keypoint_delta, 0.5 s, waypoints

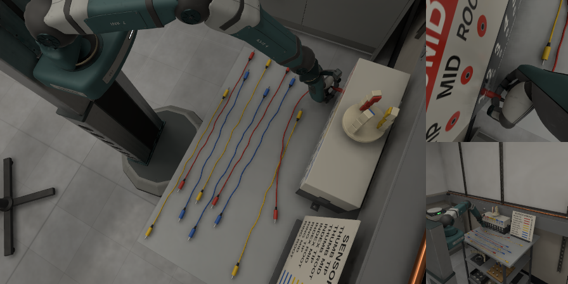R 293 906 471, 79 48 37, -25 82 -52, 0, tips 19 37 106, 19 58 109, 6 45 62. Base. Camera 945, -13 94 31, 99 13 0

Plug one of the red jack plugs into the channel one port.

R500499501501491507496509495t499493501i498508499m500498507 B500500501
